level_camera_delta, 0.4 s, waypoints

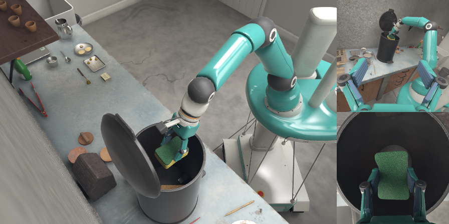R 3 745 425, -34 90 -27, -61 0 79, 53. L 749 548 477, -99 7 -10, -11 -24 96, 96. Camera 1094, -1 79 61, 100 1 0

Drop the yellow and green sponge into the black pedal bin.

R498509500500500500543 L500500500
